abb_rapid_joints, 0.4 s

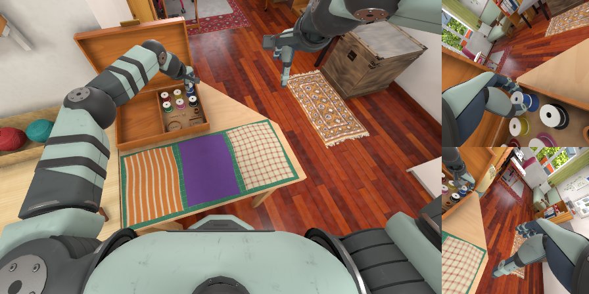R joints 151 31 58 112 65 -12 -12, 489 -145 1067, 0 0 -100, 100 0 0, 81, tips 13 -10 103, 18 89 104, 3 90 105, -11 90 102. L joints 88 17 88 48 51 12 -73, 697 130 816, 0 0 -100, -98 19 0, 22, tips 13 -21 104, 19 -54 105, 5 -57 105, -9 -36 46. Torso joints 649. Base. Head 0 62. Camera 119 0 1363, 46 0 -89, 0 -100 0
T_ROB_R: MoveAbsJ [151.0,30.6,58.4,112.0,65.0,-12.1,-11.7], vmax, fine, tool0;
T_ROB_R: g_MoveTo 80.6;
T_ROB_R: Set_thumb [12.5,-10.3,103.3];
T_ROB_R: Set_index [17.8,89.0,104.3];
T_ROB_R: Set_middle [3.3,89.6,105.3];
T_ROB_R: Set_ring [-10.6,89.9,102.2];
T_ROB_L: MoveAbsJ [87.6,17.0,87.5,48.2,50.7,11.9,-73.3], vmax, fine, tool0;
T_ROB_L: g_MoveTo 21.6;
T_ROB_L: Set_thumb [12.5,-21.1,104.4];
T_ROB_L: Set_index [19.2,-53.9,105.3];
T_ROB_L: Set_middle [4.9,-56.8,105.0];
T_ROB_L: Set_ring [-9.1,-36.2,46.4];
Set_torso [649.1];
Set_base [0.0,0.0,0.0];
Set_head [-0.1,62.1];

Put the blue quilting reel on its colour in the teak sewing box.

T_ROB_R: MoveAbsJ [151.1,30.6,58.4,112.0,65.1,-12.1,-11.6], vmax, fine, tool0;
T_ROB_L: MoveAbsJ [86.2,16.7,86.6,47.3,48.7,11.7,-73.7], vmax, fine, tool0;
T_ROB_L: g_MoveTo 7.1;
T_ROB_L: Set_thumb [13.6,-35.9,100.4];
T_ROB_L: Set_index [18.2,-46.7,103.2];
T_ROB_L: Set_middle [4.9,-49.9,102.8];
T_ROB_L: Set_ring [-9.1,-36.2,46.3];
